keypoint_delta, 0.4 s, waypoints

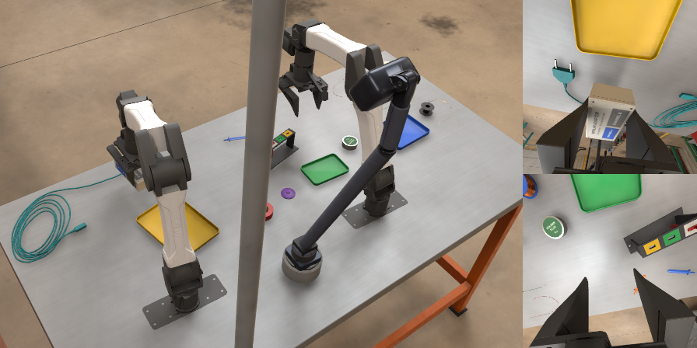R 205 1108 1371, 2 100 -1, -86 1 -51, 75. L -254 1143 1095, -17 97 19, -75 -1 -66, 60. Camera 1227, 4 71 70, 100 -6 0

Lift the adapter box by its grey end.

L634503560506500502491503489
